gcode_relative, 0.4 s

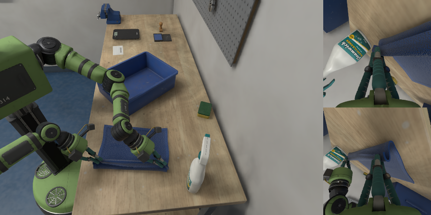R 490 68 940, 47 35 -81, -65 -48 -59, 7. L 706 227 939, 65 27 -71, -66 -27 -71, 7. Camera 919 -80 1690, -41 54 -74, 78 63 3

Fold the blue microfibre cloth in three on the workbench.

T1 G91 G1 X-18.2 Y29.2 Z-36.3 A0.0 B0.0 C0.0 S45.0
T2 G91 G1 X-17.9 Y28.3 Z-35.2 A-0.1 B0.1 C0.3 S16.1
